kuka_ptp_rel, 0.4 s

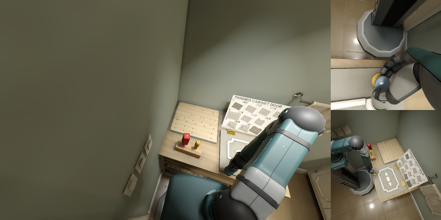R joints 28 60 127 -7 -167, 347 -180 53, 45 -40 -80, -60 53 -60, 36, tips 15 21 124, 24 72 125, 7 72 125. Torso joints 821. Base. Camera 13 194 967, 60 18 -78, 28 -96 0

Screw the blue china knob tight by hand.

PTP_REL {A1 -0.29, A2 0.20, A3 -0.32, A4 0.13, A5 0.02}
GRIP(36.4)
